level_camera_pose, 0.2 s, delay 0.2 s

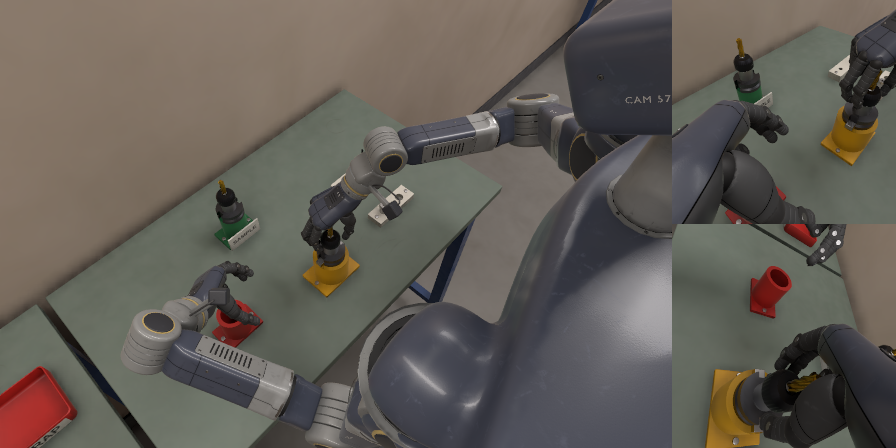R -19 819 532, 1 100 1, -94 1 -35, 45, tips 15 17 124, 24 77 125, 6 77 125, -10 41 63, -22 40 57. L -170 779 382, 55 82 17, 28 1 -96, 81, tips 15 1 124, 23 -95 126, 6 -94 126, -10 -41 66, -22 -39 59. Base. Camera 962, -1 82 57, 100 1 0
R495705383501600501406501465045t500500500i500500500m500500500r500500500l500500500 L457695346555582517528501404081t500500500i500500500m500500500r500500500l500500500 B500500500

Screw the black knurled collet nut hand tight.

R495704383500600500456500410045t501500500i500499500r500499502l500500501 L457695345555582517528501404081i500499500
